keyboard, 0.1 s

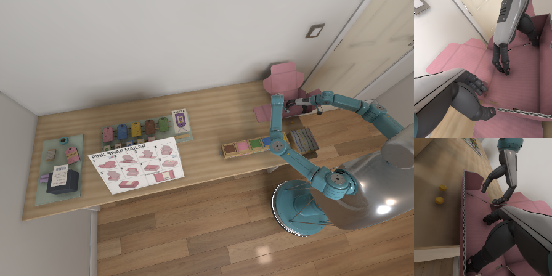R 651 1136 744, 1 100 7, -92 -2 40, 96, tips 15 -10 123, 21 106 124, 4 106 125. L 503 1111 762, 4 100 8, -45 8 -89, 42, tips 16 -18 124, 21 -75 125, 4 -75 125. Base. Camera 1151, 2 91 41, 100 -2 0

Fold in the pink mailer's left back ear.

R> x10 L> a9 r1 s3 k1 q2 x1
